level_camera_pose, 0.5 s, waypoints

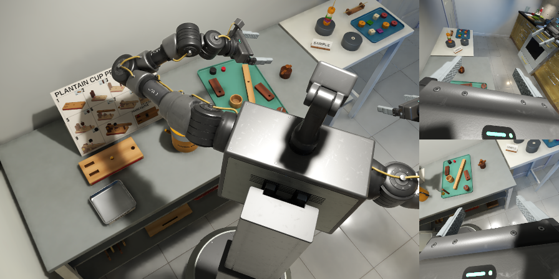R 702 1058 830, -32 67 67, 90 0 43, 110. L 229 969 987, 88 35 33, 34 5 -94, 110. Base. Camera 1435, 4 85 53, 100 -5 0
R676765457468567567590500543110 L557742497588535533534505406110 B500500500

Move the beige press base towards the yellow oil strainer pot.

R675764457468567567590500543110 L556742496588535533534505406110 B500500657
